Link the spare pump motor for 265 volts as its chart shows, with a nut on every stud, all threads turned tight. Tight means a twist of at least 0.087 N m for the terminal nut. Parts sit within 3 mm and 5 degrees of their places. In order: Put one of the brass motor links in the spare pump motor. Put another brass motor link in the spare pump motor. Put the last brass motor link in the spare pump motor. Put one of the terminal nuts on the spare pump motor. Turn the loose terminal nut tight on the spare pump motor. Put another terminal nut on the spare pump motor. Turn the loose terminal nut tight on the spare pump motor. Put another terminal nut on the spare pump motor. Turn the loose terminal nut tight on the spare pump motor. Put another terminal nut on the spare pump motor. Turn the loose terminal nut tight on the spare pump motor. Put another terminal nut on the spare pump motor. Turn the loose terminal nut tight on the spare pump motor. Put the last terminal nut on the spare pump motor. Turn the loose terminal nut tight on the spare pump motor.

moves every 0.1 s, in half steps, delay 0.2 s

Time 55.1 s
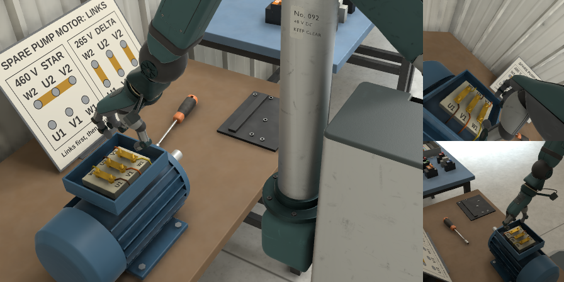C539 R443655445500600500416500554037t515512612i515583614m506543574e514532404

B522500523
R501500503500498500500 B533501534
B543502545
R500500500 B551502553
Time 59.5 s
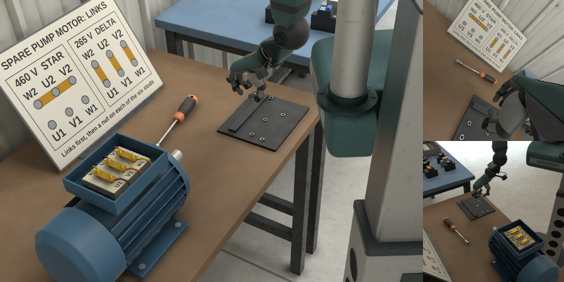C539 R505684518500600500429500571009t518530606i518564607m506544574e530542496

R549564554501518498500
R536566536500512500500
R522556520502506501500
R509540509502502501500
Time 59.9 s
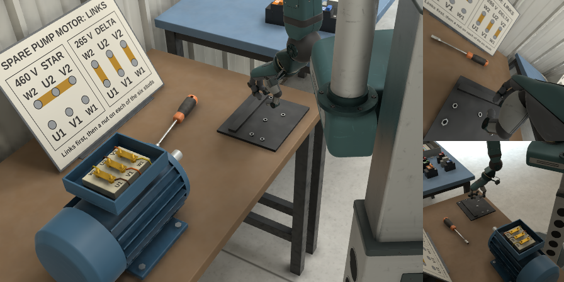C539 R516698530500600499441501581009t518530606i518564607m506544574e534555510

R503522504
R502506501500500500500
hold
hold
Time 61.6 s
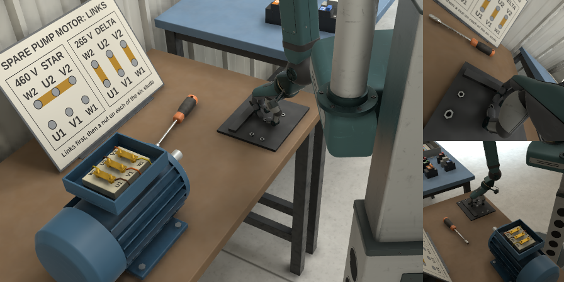C539 R515712531500600500441500581005t518533606i518561607m506544574e532571515

Rt500501500i501495500
Rt500502500i501495500
Rt500503500i501495500
Rt500501499i500499499m500500499
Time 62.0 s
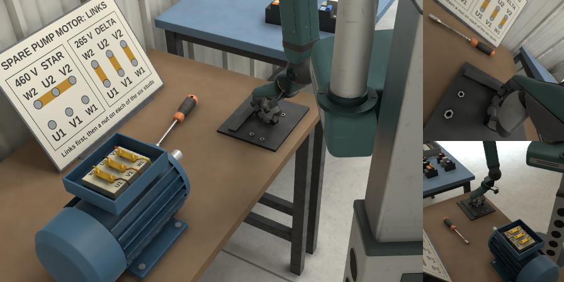C539 R515712531500600500441500581000t518535606i518557608m506544574e532571515

Rt501503498i500498498m500500497
Rt501503497
Rt501504498i501496498m500500497
Rm500500497
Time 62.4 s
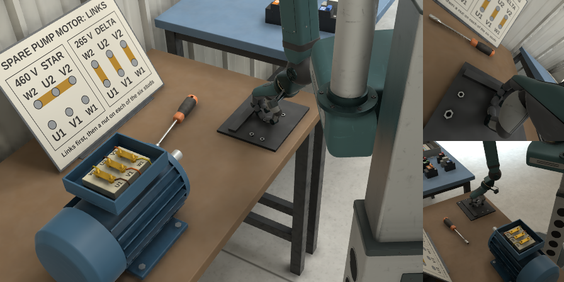C539 R516712531500600500441500581000t517535607i519555608m506544573e532571515

Rm500500497
Rm500500497
R500498500m500500497
R500492500
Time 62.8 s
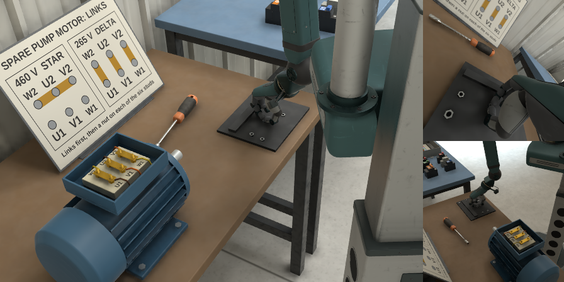C539 R515712531500600500441500581000t518535606i519555608m506544570e532571515

R498482499m500500497
R496466494500498500500
R490450488500496500500
R476440472500490500500
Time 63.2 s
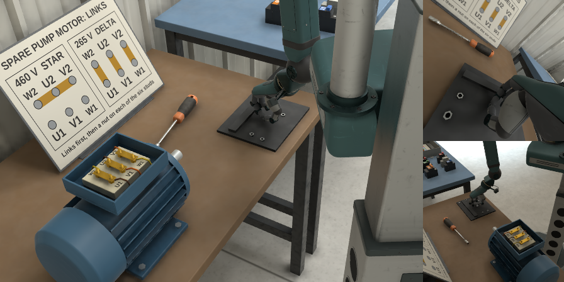C539 R515710531500600500441500581000t518535606i519555608m507544566e532569514

R460434455500484500500
R450434444500480500500
R445438439500478500500
R443438436500478500500
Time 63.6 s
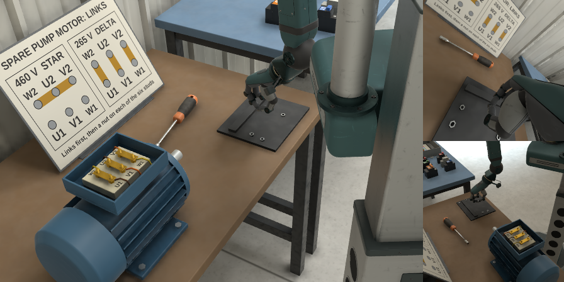C539 R510697525500600500435500576000t518535606i519555608m507544565e530557507

R443438436498478499500
R443438436498478499500
R442438433500476500500
R442438433500476500500
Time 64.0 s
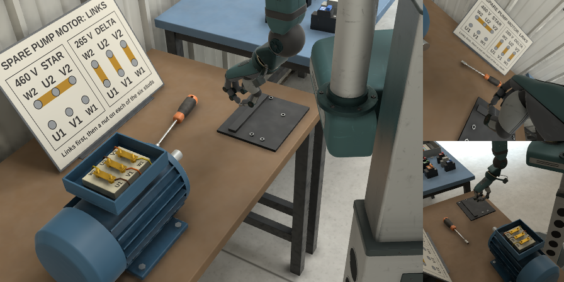C539 R499684512500600500423500564000t518535606i519555608m507544565e526543493

R442440433500476500500
R440444432501474498500
R439446430503474499500
R437448429503474499500
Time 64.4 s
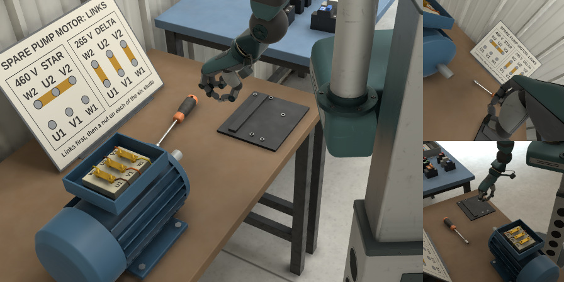C539 R486670498501600501413500549000t518535606i519555608m507544565e527531479

R436454426503474499500
R434458425503474499500
R434462422503474499500
R434468421503474499500
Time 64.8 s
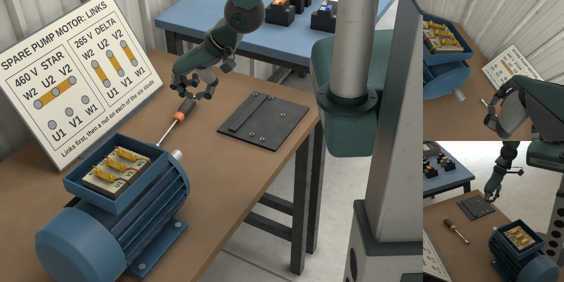C539 R473659484501600503405500530000t518535606i519555608m507544565e530524466

R433476420502474501500
R431482419502476501500
R431490419502476501500
R431494419504476502500
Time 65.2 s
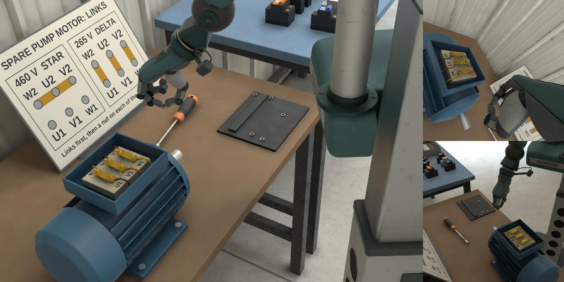C539 R458652468501600506401500511000t518535606i519555608m507544565e529522457

R432498417502478501500
R432500417502480501500
R434506421502480501500
R445518435502484501500
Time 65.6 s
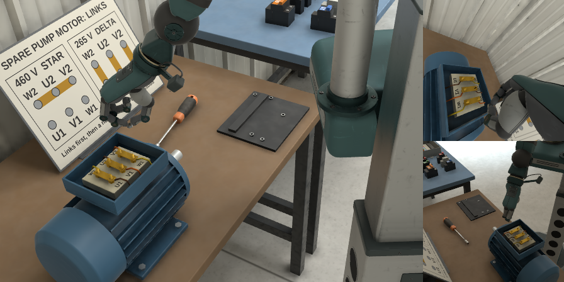C539 R443650451500600508400501493000t518535606i519555608m507544565e524526450

R461530452501490503500
R480532472501494503500
R493528488
R499516497
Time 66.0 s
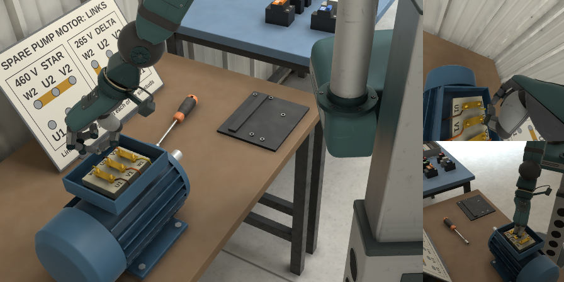C539 R431654438499599510402501482000t518535606i519555608m507544565e516534444

R503506499
R503502499
hold
R500500500498502499500
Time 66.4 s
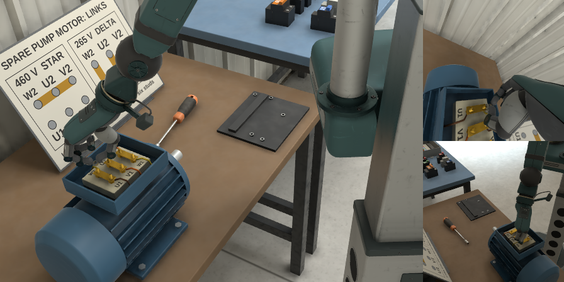C539 R430658436498599510402500480000t518535606i519555608m507544565e514537443

R500502500492510498500
R501506498487516498500
R501508498492512498500
R500508500
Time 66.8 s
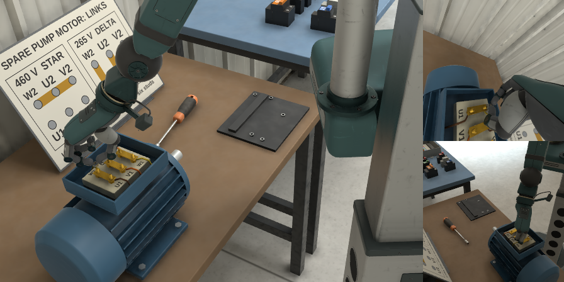C539 R430658436499600508401500484000t518535606i519555608m507544565e514537443

R500506500
R500504500
R500506500
R500506500
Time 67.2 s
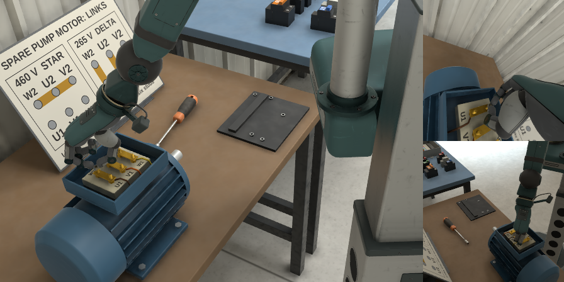C539 R430660435500600504401501489000t518535606i519555608m507544565e513538443

hold
hold
R502500501491512500500
R502502501484524501500
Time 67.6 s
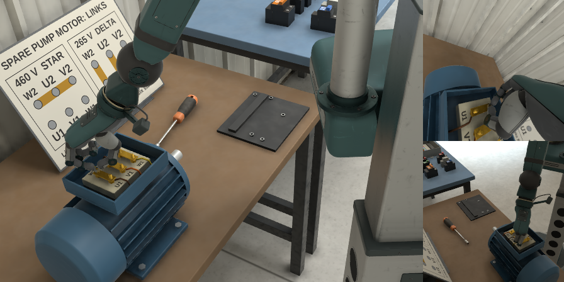C539 R430661435500600504401500489000t518535606i519555608m507544565e512539443

R501502503481526502500
R503502504482524500500t500503499
R502502501489516499500t500501500i500499500
Rt500499500i500501500
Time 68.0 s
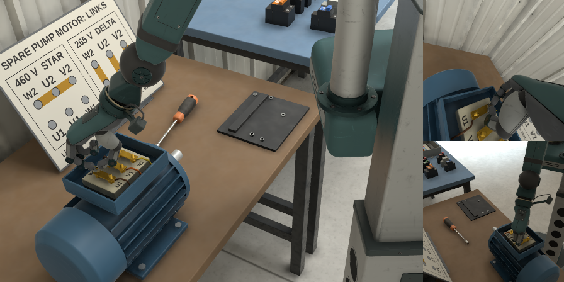C539 R430661435499600494400499502000t517535606i519555608m507544565e512539444

Rt501496500i500503500
Rt500494500i499505500
Rt500497500i499506500
Ri499505500m500499504
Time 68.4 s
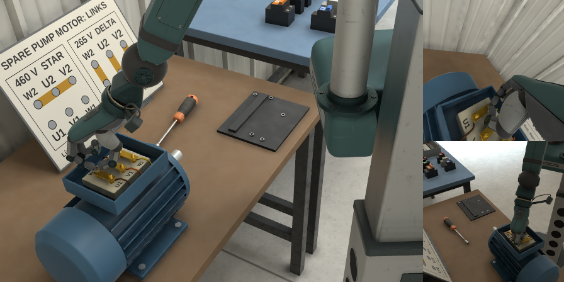C539 R430662435499599490400500509001t517534606i519556608m507544565e512539444

Rm500500506
R500498500499500502500m500499507
R502500496499500506500m500500505
R504502496498500508500m500500504
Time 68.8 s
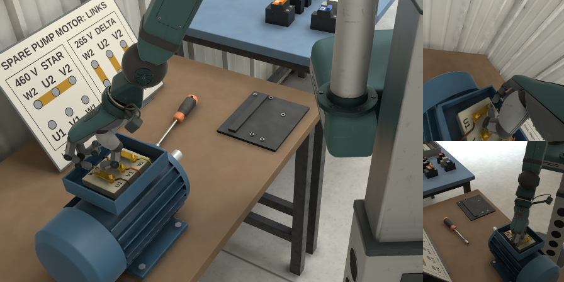C539 R430662435499599490400500509007t517531606i518562608m507543568e512539444

R504502496499500506500
hold
hold
hold
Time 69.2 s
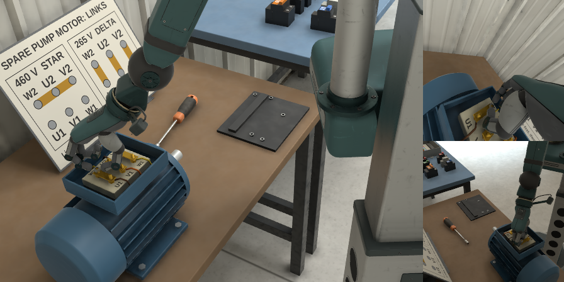C539 R431662434494599489401495509007t517531606i518562608m507543574e512539444

Rt500505500i500495500
hold
Ri500495500
Ri500495500
Ri500495500
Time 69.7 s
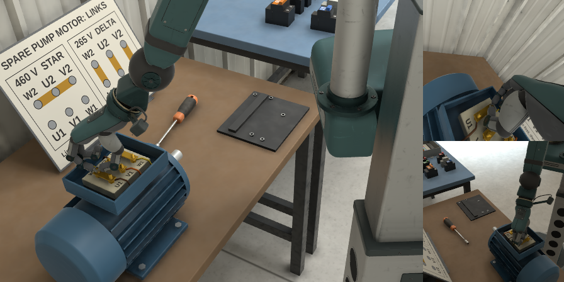C539 R431662434494599489401495509001t517535606i518558608m507543574e512539444

Rt500498499i500499499
Rt501500498i501498497m500500498
Rt501501498i501498497m500500497
Rt501503499i501496498m500500497
Rt500502500m500500497
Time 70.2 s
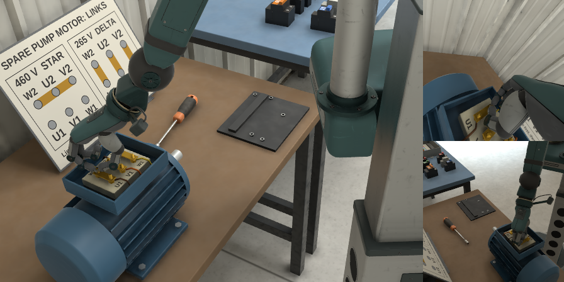C539 R430662434494599489401495509000t518535605i519557607m507543573e513539444

Rm500500497
Rm500500497
Rm500500497
Rm500500497
Rm500500497
